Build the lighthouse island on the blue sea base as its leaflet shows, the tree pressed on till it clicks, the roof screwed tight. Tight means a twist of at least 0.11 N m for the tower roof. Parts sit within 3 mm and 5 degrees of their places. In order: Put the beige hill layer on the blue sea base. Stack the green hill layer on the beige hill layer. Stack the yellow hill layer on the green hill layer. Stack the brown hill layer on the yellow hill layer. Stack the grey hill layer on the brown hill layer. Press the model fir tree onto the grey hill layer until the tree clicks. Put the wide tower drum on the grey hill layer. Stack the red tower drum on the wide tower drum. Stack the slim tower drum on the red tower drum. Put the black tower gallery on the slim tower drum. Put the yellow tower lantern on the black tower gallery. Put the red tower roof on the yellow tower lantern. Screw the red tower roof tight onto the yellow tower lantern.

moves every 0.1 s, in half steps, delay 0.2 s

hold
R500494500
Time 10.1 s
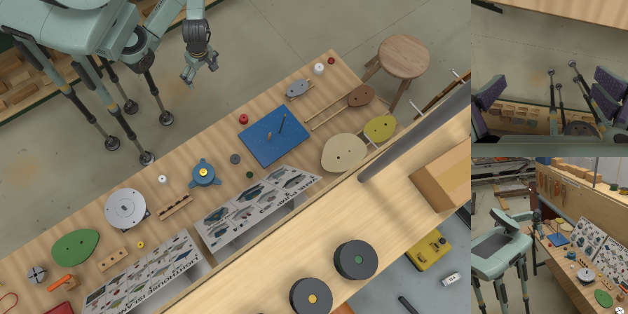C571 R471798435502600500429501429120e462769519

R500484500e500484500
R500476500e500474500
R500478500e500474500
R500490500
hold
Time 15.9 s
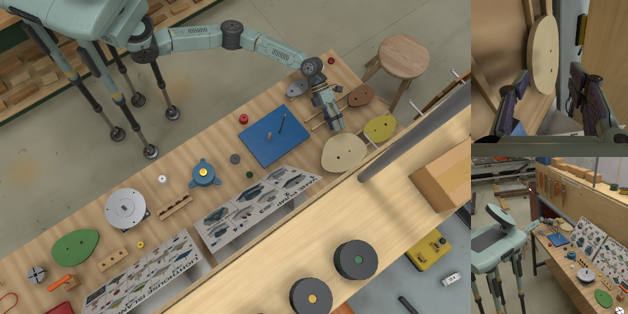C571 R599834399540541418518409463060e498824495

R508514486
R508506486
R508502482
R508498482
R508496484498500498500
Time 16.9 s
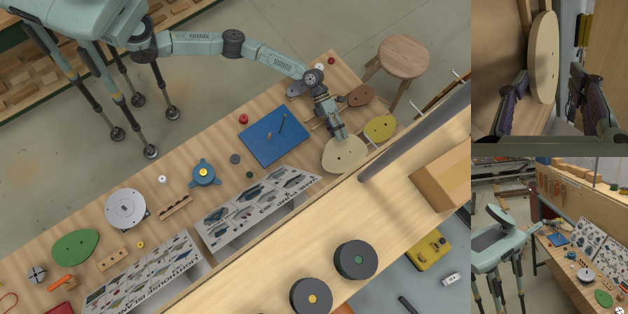C571 R603838391541535416515406468060e499827487

R508496484
hold
R502498496
hold
R500500500498500498460
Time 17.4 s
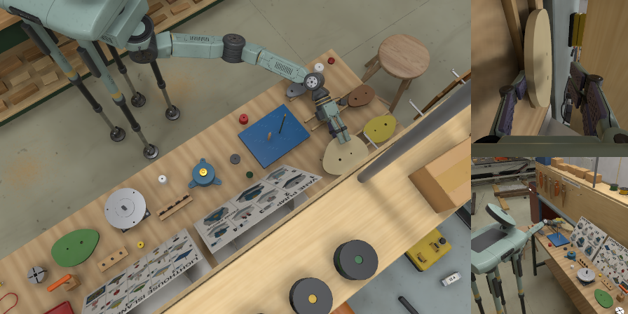C571 R604837387542532415513405471060e500827483

R500500500498500498460
R500500500500500500460
R500500500500500500460
R500500500500500500460
R500500500500500500460
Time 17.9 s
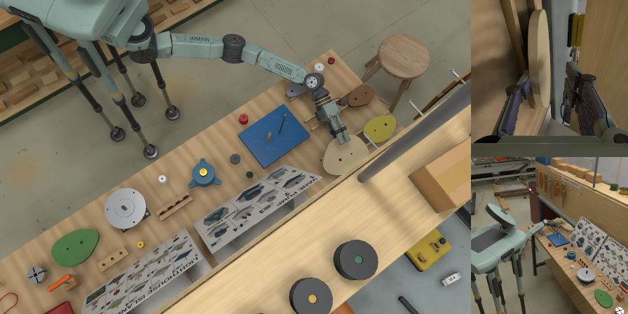C571 R604837387542531415513405472044e500828483

R500500500
hold
hold
hold
hold
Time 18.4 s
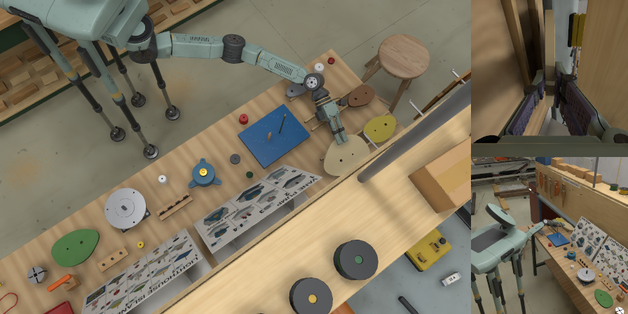C571 R604838387542531415513405472012e500828483

hold
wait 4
R500496500
hold
hold
hold
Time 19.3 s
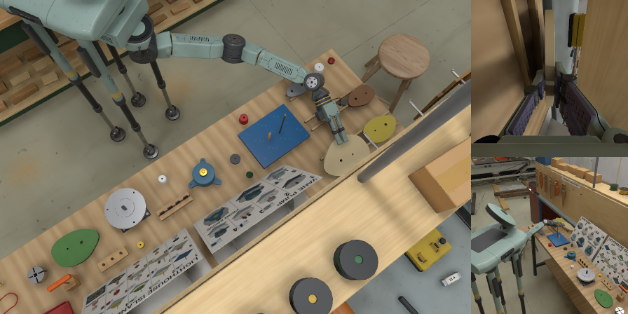C571 R604837387542531415513405472012e500828482

R500492500494500498500
R500482500488500494500
R500472500482500490500
R498464502478500490500
R490454504480500490500
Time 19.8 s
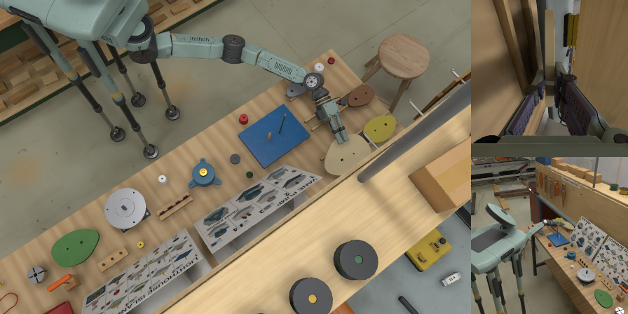C571 R604835387543526413510403476012e499829483

R480446506486498494500
R460432511492498496500
R438424517492498496500
R420422521492500496500e482490588
R410428526492500496500e478484590
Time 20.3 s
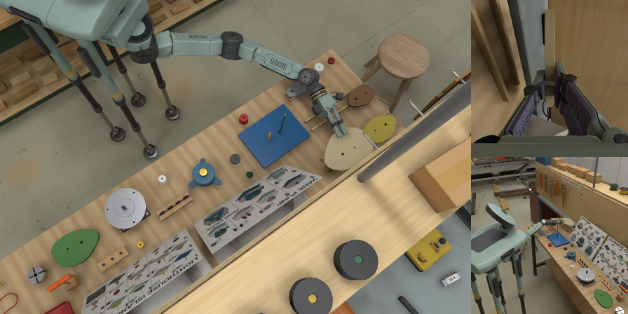C571 R597819389546512412504401489012e497832494

R406432526494500498500e474472590
R406438528494500498500e471460587
R404442528494500498500
R402446530494500496500
R398452530494500496500e459456573
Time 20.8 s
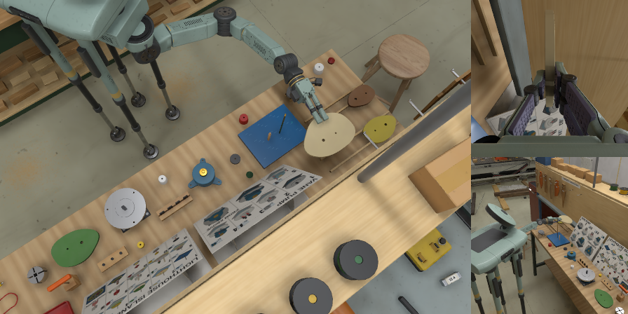C571 R576804395547506412502400494012e491825514

R398458530494500498500
R395464532494500498500
R397472536494498498500e457564541
R405492538494498496500e455564535
R417510535494500496500e451564535
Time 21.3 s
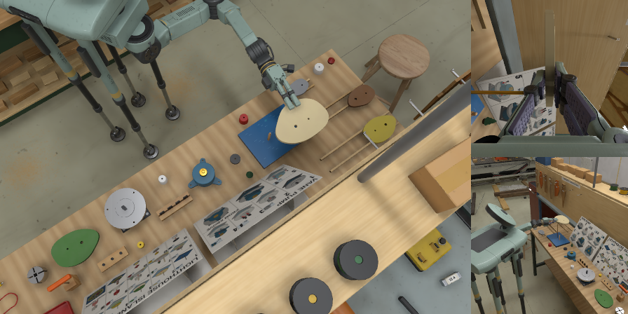C571 R549793403549501413500400499012e480820532

R444522525e460552523
R472526514498500500500e472534516
R492518506e486518508
hold
hold
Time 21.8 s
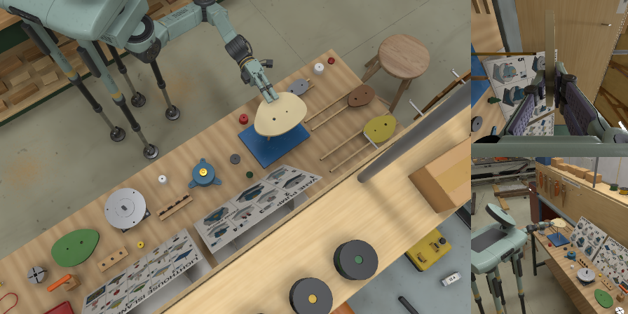C571 R533797410549498413499400502012e470834539

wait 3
R500500500
hold
hold
R500500500
hold
R500500502
R500506504
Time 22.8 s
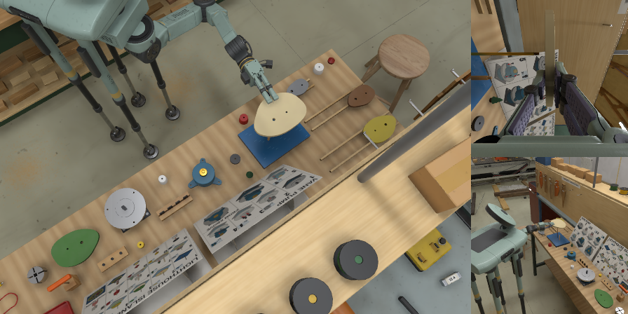C571 R533798410549498413499400502012e469835539

R500512504
R500516504
R500514502
R500514502
R500514500
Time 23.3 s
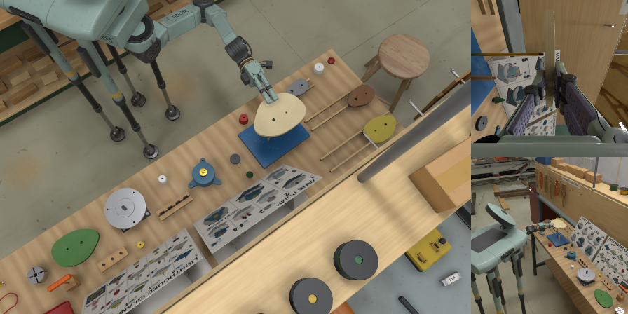C571 R533800411549498413499400502012e468836539

R500514500
R500512500
R500512500
R500512500
hold
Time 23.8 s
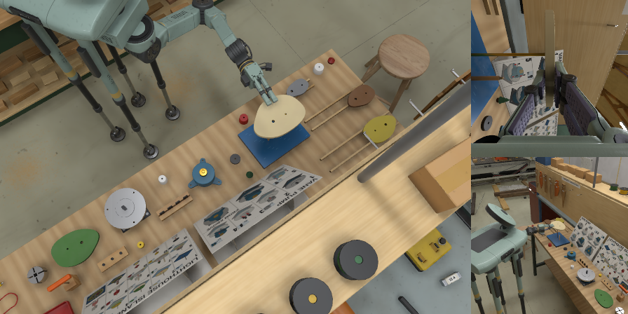C571 R533804411549497413498400502012e467839539

hold
hold
hold
R498504498
R498504498504500504500
Re504476508
